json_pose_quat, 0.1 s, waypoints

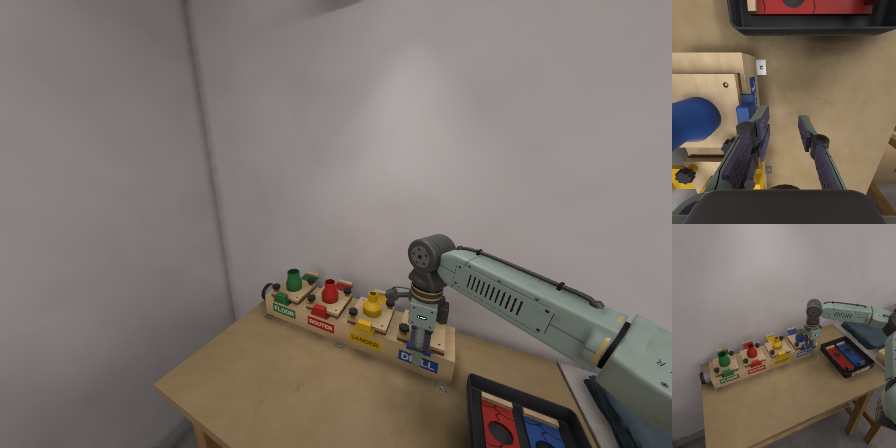R 696 56 135, 1 0 -100, -100 1 -1, 37. Base. Camera 240 42 568, 85 43 -29, 45 -89 0
{"arm": {"position": [0.696, 0.056, 0.135], "rotation": [0.002, -0.705, 0.709, -0.002], "gripper": 0.037}, "base": [0.000, 0.000, 0.000]}

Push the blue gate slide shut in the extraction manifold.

{"arm": {"position": [0.658, 0.056, 0.185], "rotation": [0.001, -0.705, 0.709, -0.001], "gripper": 0.077}}
